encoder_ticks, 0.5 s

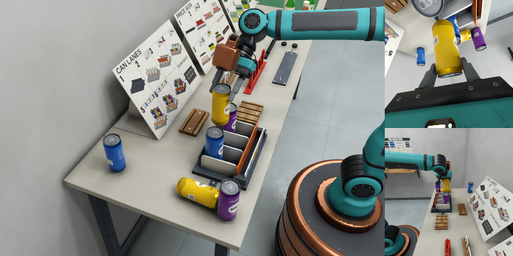R joints 13 -11 108 45 69 -79, 621 19 249, 42 57 -71, -81 58 -1, 57. Camera 695 858 861, 2 -74 -67, -100 -2 -1
2197,1920,3282,2554,2829,1144,57

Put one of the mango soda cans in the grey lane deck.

2207,1948,3327,2576,2865,1004,47
